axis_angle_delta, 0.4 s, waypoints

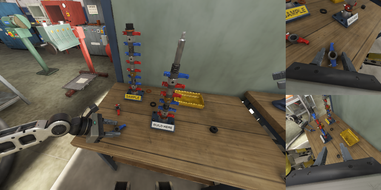R 341 -372 305, 44 63 -64, 82 -57 0, 42. L 355 127 26, 29 -71 -64, -92 -38 1, 52. Base. Head 0 42. Camera 124 0 443, 75 0 -66, 0 -100 0

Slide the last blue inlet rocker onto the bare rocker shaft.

right position: 0.0 0.0 0.0
left position: 0.0 -0.1 -0.9
base: 0.0 0.0 0.0
head: 0.0 -0.1
